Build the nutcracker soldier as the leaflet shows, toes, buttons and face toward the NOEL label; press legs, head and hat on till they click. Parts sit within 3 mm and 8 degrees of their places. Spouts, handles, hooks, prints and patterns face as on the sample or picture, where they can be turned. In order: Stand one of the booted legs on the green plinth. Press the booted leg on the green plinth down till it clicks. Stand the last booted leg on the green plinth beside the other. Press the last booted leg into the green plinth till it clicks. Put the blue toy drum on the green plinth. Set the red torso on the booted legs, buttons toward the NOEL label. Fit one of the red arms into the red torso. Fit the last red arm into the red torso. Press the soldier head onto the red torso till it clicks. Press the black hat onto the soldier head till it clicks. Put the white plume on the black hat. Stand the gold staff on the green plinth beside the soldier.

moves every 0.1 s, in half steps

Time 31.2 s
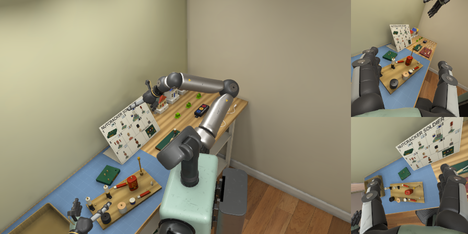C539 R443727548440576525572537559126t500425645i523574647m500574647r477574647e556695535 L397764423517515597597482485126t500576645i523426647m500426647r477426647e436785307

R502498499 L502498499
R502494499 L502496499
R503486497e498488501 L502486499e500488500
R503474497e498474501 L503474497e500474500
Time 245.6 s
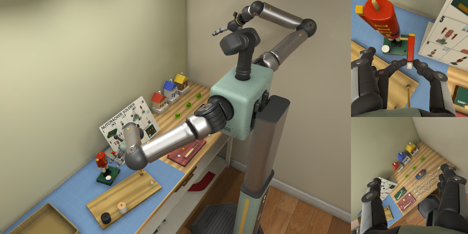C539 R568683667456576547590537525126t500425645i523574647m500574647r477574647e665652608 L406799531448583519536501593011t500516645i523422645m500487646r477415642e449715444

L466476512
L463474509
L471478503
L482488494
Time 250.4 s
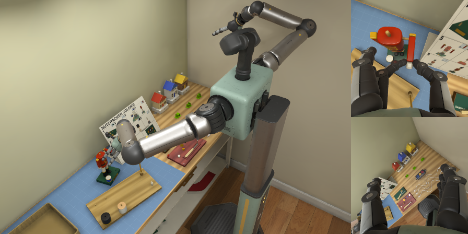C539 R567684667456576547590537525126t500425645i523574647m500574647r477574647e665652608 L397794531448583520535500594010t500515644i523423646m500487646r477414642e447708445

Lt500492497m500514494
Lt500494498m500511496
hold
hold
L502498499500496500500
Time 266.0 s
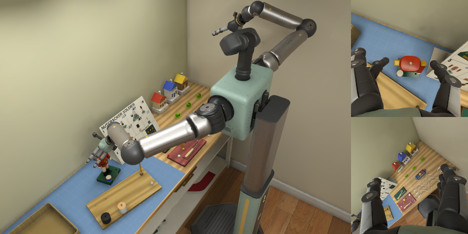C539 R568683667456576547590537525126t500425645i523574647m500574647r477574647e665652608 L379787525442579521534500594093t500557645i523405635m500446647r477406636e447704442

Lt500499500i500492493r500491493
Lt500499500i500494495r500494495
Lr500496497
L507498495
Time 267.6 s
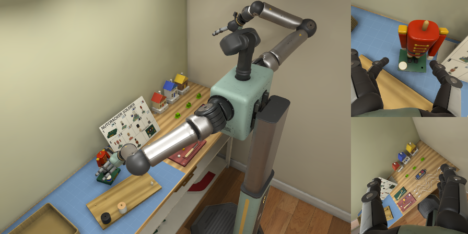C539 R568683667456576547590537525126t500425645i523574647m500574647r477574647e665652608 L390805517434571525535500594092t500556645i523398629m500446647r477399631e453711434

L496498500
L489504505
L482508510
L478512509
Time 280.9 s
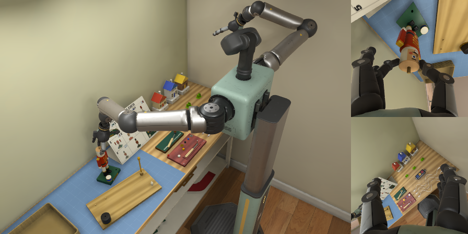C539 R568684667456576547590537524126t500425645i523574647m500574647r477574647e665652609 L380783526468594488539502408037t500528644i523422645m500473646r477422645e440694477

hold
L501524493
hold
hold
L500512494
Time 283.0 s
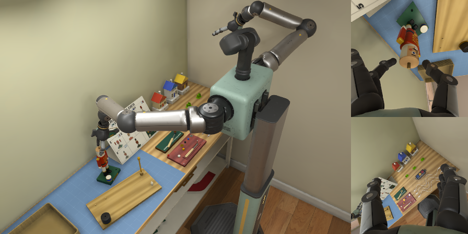C539 R568683667456576547590537525126t500425645i523574647m500574647r477574647e666652608 L379781526469594488539501408057t500538645i523398629m500463646r477398629e440692476

Re495498504 L501452497e501466502
L501458497e500462506
L504470498
L504486498
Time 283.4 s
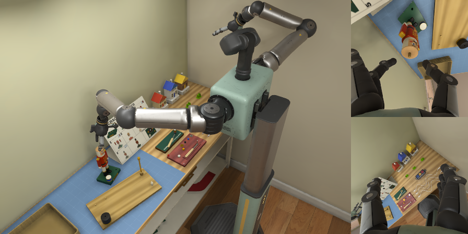C539 R568683667456576547590537524126t500425645i523574647m500574647r477574647e665652608 L379772526469594488539501408057t500538645i523398629m500463646r477398629e440686475

L501496497
hold
hold
L503496486496510500500t500502500m500498500
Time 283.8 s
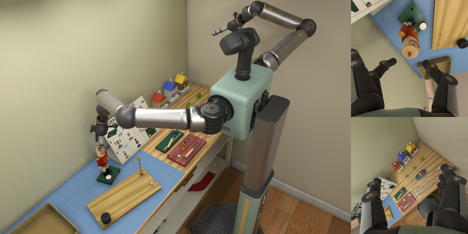C539 R567684667456576547590537525126t500425645i523574647m500574647r477574647e665652608 L379772526469594488538501408057t500538645i523398629m500463646r477398629e440686475

L506490474491524499500e501480482
L511484459485538500500e501470471
L513482447480546500500e503474460
L514486440476552499500e505478455
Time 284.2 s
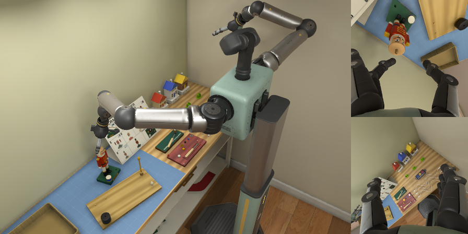C539 R568683667456576547590537524126t500425645i523574647m500574647r477574647e666652608 L381769518466593486515490402060t500540645i523398629m500462646r477398629e441681468

L514492440473556498500
L513498443473556498500
L511508443473554498500
L511518443472554496500
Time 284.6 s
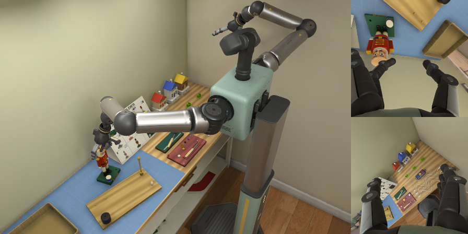C539 R568683667456576547590537525126t500425645i523574647m500574647r477574647e665652608 L384770504460590482469468410060t500540645i523398629m500462646r477398629e442678457

L514528444472554494500
L513536447470554495500
L513542447469554498500
L513544447470554495500
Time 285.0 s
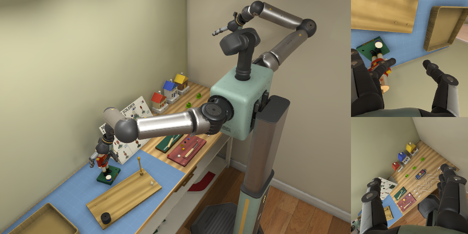C539 R568683667456576547590537525126t500425645i523574647m500574647r477574647e665652608 L385777494455587479440454435060t500540645i523398629m500462646r477398629e444680449

L513546447467554494500e510528466
L513544447467552494500e509538464
L512546445467552494500e514538460
L510544446467552494500e517530463
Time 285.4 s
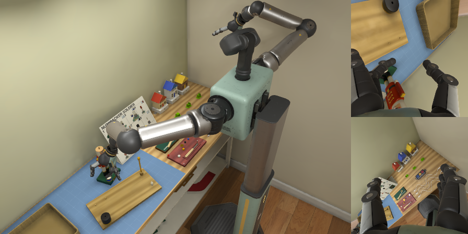C539 R568684667456576547590537525126t500425645i523574647m500574647r477574647e665652609 L388788482450583477418446482060t500540645i523398629m500462646r477398629e447687441

L513544447465552495500e515530463
L512542450465550495500e516526470
L513546447464550491500e516526470
L512544450464548491500e515524474
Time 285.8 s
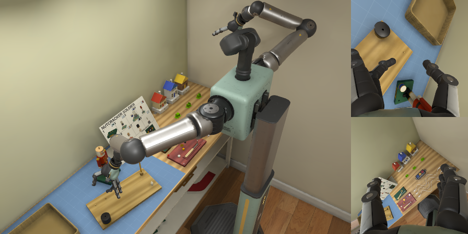C539 R568683667456576547590537525126t500425645i523574647m500574647r477574647e665652609 L390798470445580474417452527060t500540645i523398629m500462646r477398629e450693434

L513544447462548492500e515522474
L513544447460550493500e517522473
L513544447460548493500e515520474
L513544447461546490500e516520476
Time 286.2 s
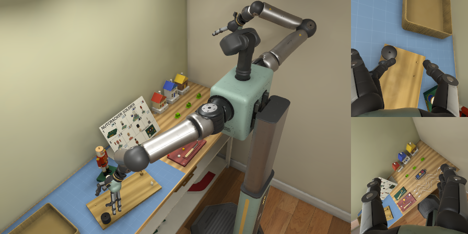C539 R568683667456576547590537525126t500425645i523574647m500574647r477574647e665652609 L392808459440575471431471567060t500540645i523398629m500462646r477398629e453698428

L511544448461546490500e517520478
L511540452462544492500e514518486
L510536457465540493500e514518486
L509526468476530495500e514514486
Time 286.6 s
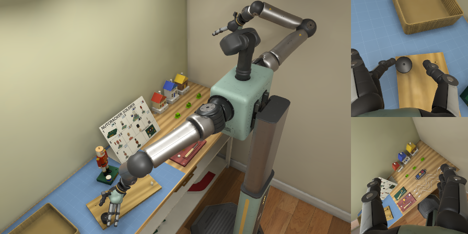C539 R568683667456576547590537525126t500425645i523574647m500574647r477574647e665652609 L394816451436571470452493587060t500540645i523398629m500462646r477398629e457702424

L506516478483520496500e509510490
L504506490e503504497
Le502504499
L502498499500500500500
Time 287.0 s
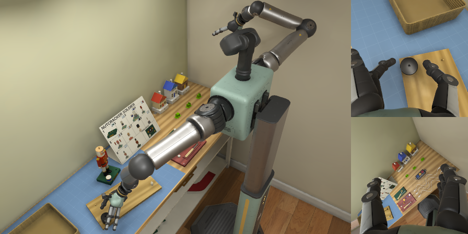C539 R568683667456576547590537525126t500425645i523574647m500574647r477574647e665652609 L394819448435570471459501591060t500540645i523398629m500462646r477398629e458703423

hold
L502500499
L504514500
L507528501
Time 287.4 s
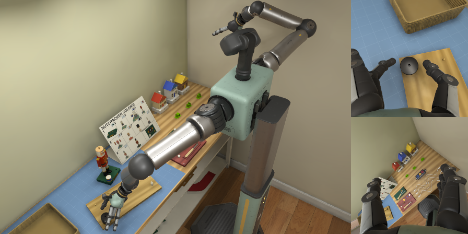C539 R568683667456576547590537525126t500425645i523574647m500574647r477574647e665652609 L395821448435570471459501591060t500540645i523398629m500462646r477398629e458704424

L507534501
L503536501
L502532499
L502524499
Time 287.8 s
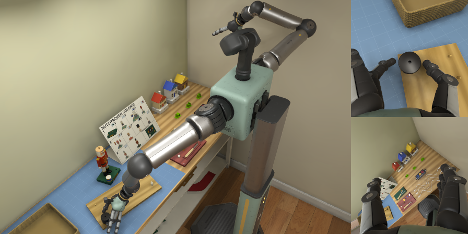C539 R567683667456576547590537525126t500425645i523574647m500574647r477574647e665652609 L395828448435570471459501591060t500540645i523398629m500462646r477398629e455708428

L502514499
hold
L502498499
Lt500498500m500502501
Lt500495500m500505501
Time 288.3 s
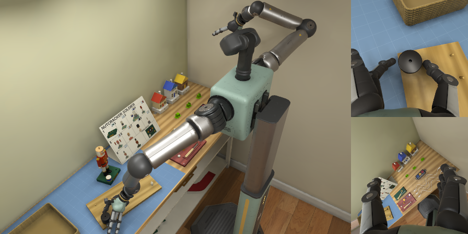C539 R568683667456576547590537525126t500425645i523574647m500574647r477574647e665652609 L395830448435570471459501591060t500540645i523398629m500462646r477398629e455710429

Lm500505500
Lt500495500m500505500
Lt500495500m500505500
Lt500495500m500505500
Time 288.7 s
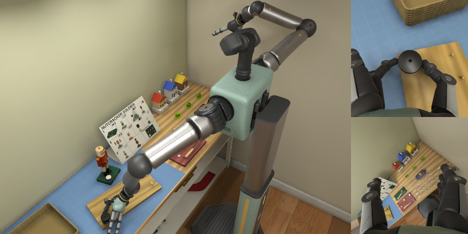C539 R567683667456576547590537525126t500425645i523574647m500574647r477574647e665652609 L395830448435570471459501591049t500534645i523398629m500468647r477398629e455709429

Lt500495500m500505500
Lt500499500m500501500
Lt500488497i500501501m500519495r500502501
Lt500476492i500504504m500536485r500505504
Lt500467486i500507506m500547475r500506505
Li500507506m500545476r500506505
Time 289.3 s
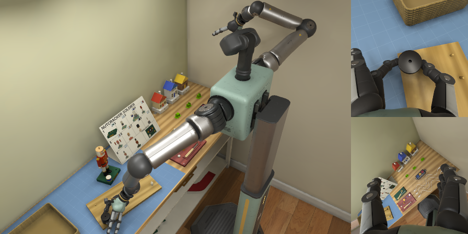C539 R567683667456576547590537525126t500425645i523574647m500574647r477574647e665652609 L395830448435570471459501591041t500531644i523401633m500472646r477402633e455709429

Lt500467487i500507505m500546476r500506505
Li500507505m500547476r500507505
Lr500507504
L502496499i500506504r500507504
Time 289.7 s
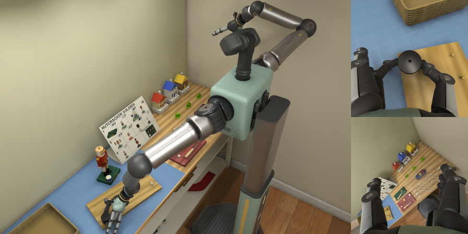C539 R567683667456576547590537525126t500425645i523574647m500574647r477574647e665652609 L395830448435570471459501591041t500530644i523410639m500471646r477411639e455710429

L501482502i500505503r500507504
L499466507r500507504
L493452525500504500500i500503502r500507504
L489444546500506500500i500503502
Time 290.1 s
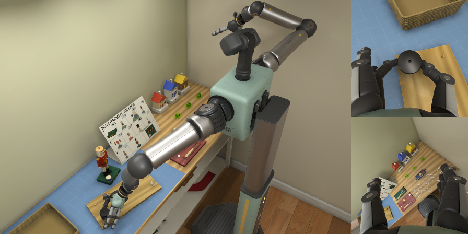C539 R567683667456576547590537525126t500425645i523574647m500574647r477574647e665652609 L394822452435570472461501592041t500530644i523414642m500471646r477419644e456706427

L482436562500508500500
L478432572500508500500i500501500r500502501
L477430575500508500500
L477430575500510500500
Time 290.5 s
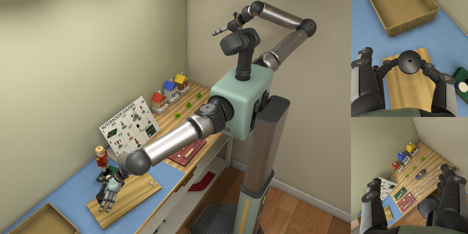C539 R567683667456576547590537524126t500425645i523574647m500574647r477574647e665652609 L389808467433570476467501594041t500530644i523417643m500472646r477421645e455703428

L479430574501510502500i500502501
L480430571503508501500
L478428572502508499500i500504502r500501500
L479428574500508500500e475480539
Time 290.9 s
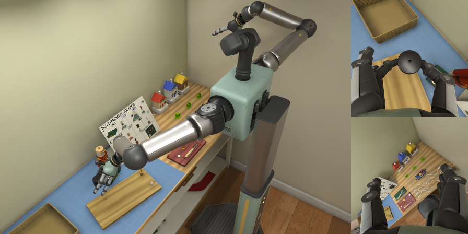C539 R568683667456576547590537525126t500425645i523574647m500574647r477574647e665652609 L384792483431570482474500597041t500530644i523419644m500472646r477422645e452700432

L477430575500508500500
L477432575500510500500
L477432575500510500500
L476434577500510500500
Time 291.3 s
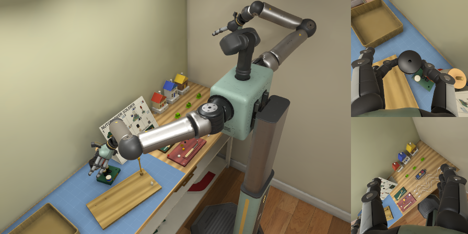C539 R567683667456576547590537525126t500425645i523574647m500574647r477574647e665652609 L378778500430570487481500598041t500530644i523420645m500472646r477422645e447696441

L475442580500508500500
L475452582500508500500
L478464576501508502500
L479474565501508502500
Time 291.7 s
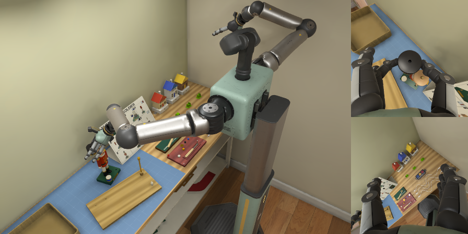C539 R567684667456576547590537524126t500425645i523574647m500574647r477574647e665652609 L373769517429570491487500599041t500530644i523420645m500472646r477422645e443693453

L486482545500506500500
L493486529
L498492512503502501500
hold
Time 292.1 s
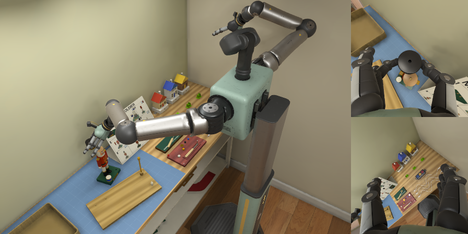C539 R568684667456576547590537525126t500425645i523574647m500574647r477574647e665652609 L371767523429570493490499599041t500530644i523420645m500472646r477422645e442692459

hold
hold
L512502504498500501500
L526506511
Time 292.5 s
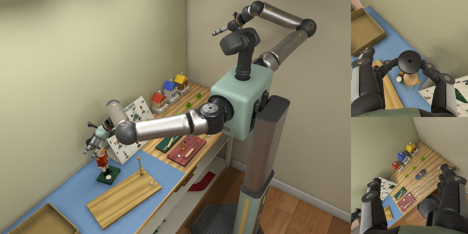C539 R568683667456576547590537525126t500425645i523574647m500574647r477574647e665652609 L372767523429570493490499599041t500530644i523420645m500472646r477422645e442693459

L537508515
L538508513499500498500
L529510507
L519510503
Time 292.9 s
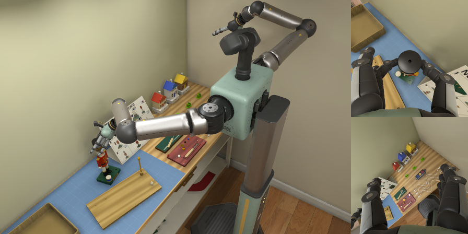C539 R568684667456576547590537524126t500425645i523574647m500574647r477574647e665652609 L379769526429570493490500599041t500530644i523420645m500472646r477422645e441694461

L508510499
L501508497
L499508498
L502508499
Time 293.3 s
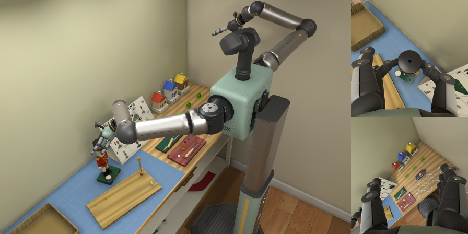C539 R568683667456576547590537525126t500425645i523574647m500574647r477574647e665652609 L379772526429570493490500599041t500530644i523420645m500472646r477422645e441695462

L503504497498500501500
hold
hold
hold
L502506499
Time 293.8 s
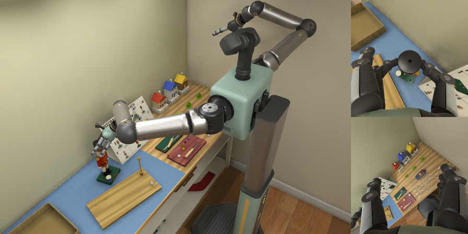C539 R568684667456576547590537524126t500425645i523574647m500574647r477574647e665652609 L380772526429570492490501599041t500530644i523420645m500472646r477422645e441695462

L501514497
L501518497e498502505
L501518497
L502522495
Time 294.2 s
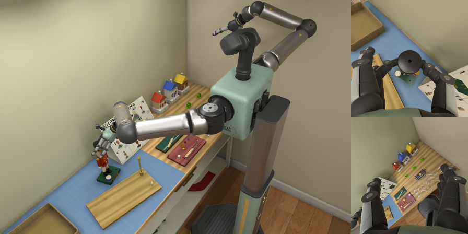C539 R568683667456576547590537525126t500425645i523574647m500574647r477574647e665652609 L380774526429570492490501599041t500530644i523420645m500471646r477422645e441696463

L501526493
L500528494
hold
hold
